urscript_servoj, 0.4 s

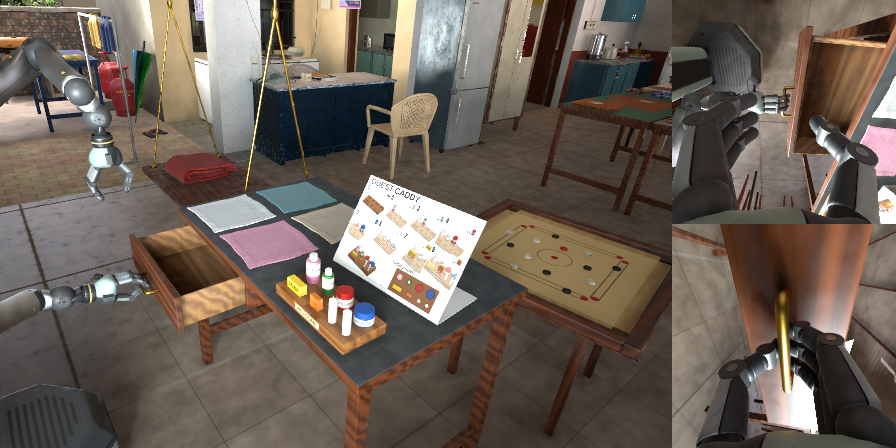R joints -11 9 -59 88 58 3 9, 456 -26 693, 99 2 -17, 17 2 99, 0, tips 0 -6 143, 23 1 145, 0 5 145, -23 1 145. L joints 125 24 -110 119 -70 24 4, 438 79 995, 1 -1 -100, 100 0 1, 60, tips 0 40 145, 23 -38 147, 0 -38 146, -23 -38 147. Torso joints 681. Base. Camera 187 -1385 1565, 55 70 -45, 80 -60 4
servoj([-0.1927, 0.1507, -1.0279, 1.5357, 1.0144, 0.0504, 0.1609]) # right
rq_move(255) # right
set_thumb([0.000, -0.006, 0.143]) # right
set_index([0.023, 0.001, 0.145]) # right
set_middle([0.000, 0.005, 0.145]) # right
set_ring([-0.023, 0.001, 0.145]) # right
servoj([2.1732, 0.4224, -1.9196, 2.0816, -1.2175, 0.4189, 0.0722]) # left
rq_move(133) # left
set_thumb([0.000, 0.040, 0.145]) # left
set_index([0.023, -0.038, 0.147]) # left
set_middle([0.000, -0.038, 0.146]) # left
set_ring([-0.023, -0.038, 0.147]) # left
set_torso([0.681])
set_base([0.000, 0.000, 0.0000])

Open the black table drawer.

servoj([-0.2222, 0.1582, -1.0427, 1.5589, 1.0326, 0.0678, 0.1489]) # right
set_thumb([0.000, 0.016, 0.128]) # right
set_index([0.023, -0.010, 0.139]) # right
set_middle([0.000, -0.005, 0.140]) # right
set_ring([-0.023, -0.010, 0.139]) # right
servoj([2.1737, 0.4231, -1.9187, 2.0845, -1.2174, 0.4179, 0.0747]) # left
rq_move(132) # left
set_index([0.023, -0.038, 0.146]) # left
set_middle([0.000, -0.037, 0.146]) # left
set_ring([-0.023, -0.038, 0.146]) # left
